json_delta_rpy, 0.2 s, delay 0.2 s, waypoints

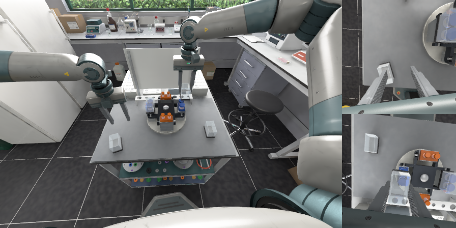R 615 -154 237, 0 -1 -100, 12 99 -1, 45. L 511 186 170, 1 0 -100, 13 -99 1, 64. Base. Camera 134 -10 601, 66 -9 -75, -14 -99 0

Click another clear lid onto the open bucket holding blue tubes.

{"right": {"position": {"x": -5.0, "y": 16.7, "z": -29.5}, "rotation": {"roll": 0.0, "pitch": 0.1, "yaw": 1.5}, "grip": 0.27}, "left": {"position": {"x": -45.7, "y": 53.8, "z": -50.2}, "rotation": {"roll": 0.0, "pitch": 0.6, "yaw": 4.0}}, "base": {"forward": -0.2, "left": 0.4, "turn_left": 0.0}}
